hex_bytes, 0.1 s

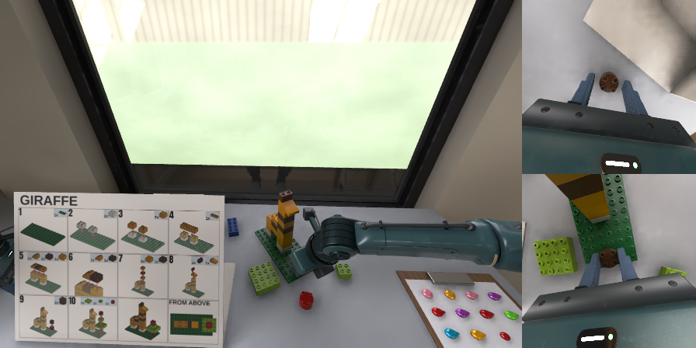R 104 487 348, -18 91 38, 89 -1 45, 31. L -543 493 302, 19 98 8, 38 0 -93, 49. Base. Camera 1254, 0 52 86, 100 0 0

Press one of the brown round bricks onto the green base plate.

8008008008068037F35C6800800800800800800EB1800800800
